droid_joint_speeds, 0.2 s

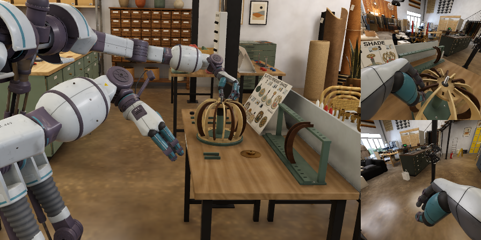R joints 61 55 -58 137 18 -104 136, 607 -225 1063, 53 25 -81, 44 -90 0, 15, tips 21 40 154, 33 75 155, 9 75 155. L joints 65 70 -52 49 134 -72 -36, 663 697 1005, -9 -61 -79, -98 18 -3, 12, tips 21 -40 154, 29 -73 154, 5 -72 153. Torso joints 531. Base. Camera 827 -1150 1437, -20 94 -29, 98 22 2

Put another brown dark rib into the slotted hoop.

[0.00, 0.00, 0.00, 0.00, 0.00, 0.00, 0.00, 0.88, 0.000, 0.000, 0.000, 0.000, 0.000, 0.000, 0.000, 0.000, 0.000, 0.10, -0.01, 0.02, -0.09, -0.07, -0.09, 0.04, 0.89, 0.000, 0.000, 0.000, 0.008, -0.002, 0.000, 0.008, -0.009, 0.003, 0.000, 0.000, 0.000, 0.00]
